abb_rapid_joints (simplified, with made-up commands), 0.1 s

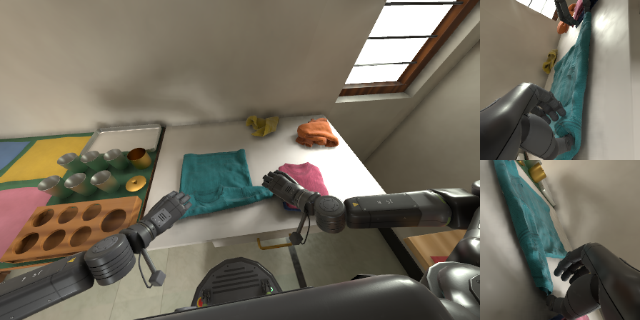R joints 65 70 -110 138 -26 -45 71, 366 -172 858, 54 1 -84, 61 69 39, 31, tips 15 24 125, 21 69 125, 4 70 125, -13 70 122, -28 71 109. L joints 19 68 -63 143 -12 -44 37, 330 153 859, 55 2 -84, -52 79 -32, 30, tips 15 -24 124, 21 -69 125, 4 -69 125, -12 -70 122, -27 -72 109. Torso joints 294. Base. Head -8 48. Camera 87 -11 1381, 63 -9 -77, -14 -99 1
T_ROB_R: MoveAbsJ [64.7,70.0,-109.6,137.6,-26.3,-45.4,70.8], v10, fine, tool0;
T_ROB_R: g_MoveTo 30.8;
T_ROB_R: Set_thumb [15.1,23.7,124.8];
T_ROB_R: Set_index [21.1,69.4,125.4];
T_ROB_R: Set_middle [4.5,69.6,125.3];
T_ROB_R: Set_ring [-12.7,69.8,121.9];
T_ROB_R: Set_little [-28.0,71.4,109.2];
T_ROB_L: MoveAbsJ [19.0,67.9,-62.6,142.9,-12.4,-43.5,36.6], v10, fine, tool0;
T_ROB_L: g_MoveTo 30.0;
T_ROB_L: Set_thumb [14.7,-24.4,124.2];
T_ROB_L: Set_index [20.8,-69.3,125.4];
T_ROB_L: Set_middle [3.9,-69.4,125.1];
T_ROB_L: Set_ring [-12.3,-69.6,121.8];
T_ROB_L: Set_little [-27.4,-71.8,109.4];
Set_torso [294.3];
Set_base [0.0,0.0,0.0];
Set_head [-8.0,48.0];

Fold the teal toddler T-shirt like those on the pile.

T_ROB_R: MoveAbsJ [71.4,72.0,-111.7,137.9,-12.0,-37.3,62.8], v300, fine, tool0;
T_ROB_R: g_MoveTo 30.6;
T_ROB_R: Set_thumb [15.1,23.8,124.8];
T_ROB_R: Set_index [21.1,69.3,125.8];
T_ROB_R: Set_middle [4.5,70.2,125.4];
T_ROB_R: Set_ring [-12.5,69.6,121.8];
T_ROB_R: Set_little [-28.1,71.9,109.3];
T_ROB_L: MoveAbsJ [26.1,70.4,-65.0,143.4,3.9,-41.2,30.2], v300, fine, tool0;
T_ROB_L: Set_thumb [14.7,-24.3,124.2];
T_ROB_L: Set_index [20.9,-69.3,125.5];
T_ROB_L: Set_ring [-12.3,-69.7,121.8];
T_ROB_L: Set_little [-27.7,-71.3,109.0];
Set_base [0.1,0.0,0.0];
